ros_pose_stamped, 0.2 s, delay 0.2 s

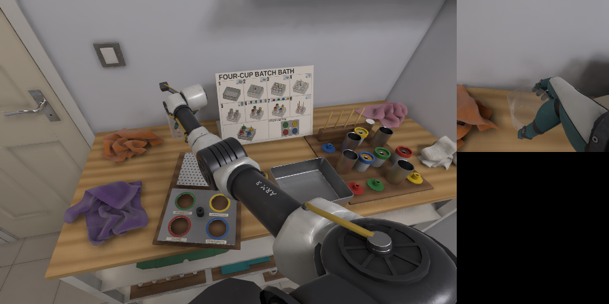R 758 -329 110, 32 33 -89, 73 -69 1, 87, tips 14 -7 124, 21 96 125, 4 94 126, -13 87 122, -28 91 108. Base. Head -37 45. Camera 65 -53 638, 56 -43 -71, -60 -80 1
pose: {position: {x: 0.7575, y: -0.3288, z: 0.1100}, orientation: {x: -0.892, y: -0.386, z: -0.218, w: 0.090}}
gripper: {position: 0.0865}
thumb: {thumb_x: 0.0145, thumb_y: -0.0067, thumb_z: 0.1241}
index: {index_x: 0.0214, index_y: 0.0960, index_z: 0.1246}
middle: {middle_x: 0.0040, middle_y: 0.0937, middle_z: 0.1258}
ring: {ring_x: -0.0129, ring_y: 0.0874, ring_z: 0.1220}
little: {little_x: -0.0279, little_y: 0.0913, little_z: 0.1083}
base: {forward: 0.0000, left: 0.0000, turn_left: 0.000}
head: {pan: -0.648, tilt: 0.779}

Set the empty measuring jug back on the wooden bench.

pose: {position: {x: 0.7534, y: -0.3284, z: 0.1058}, orientation: {x: -0.897, y: -0.384, z: -0.200, w: 0.083}}
gripper: {position: 0.0719}
thumb: {thumb_x: 0.0154, thumb_y: 0.0202, thumb_z: 0.1270}
index: {index_x: 0.0198, index_y: 0.0740, index_z: 0.1256}
middle: {middle_x: 0.0049, middle_y: 0.0831, middle_z: 0.1253}
ring: {ring_x: -0.0122, ring_y: 0.0862, ring_z: 0.1220}
little: {little_x: -0.0278, little_y: 0.0911, little_z: 0.1083}
base: {forward: 0.0001, left: 0.0000, turn_left: 0.000}
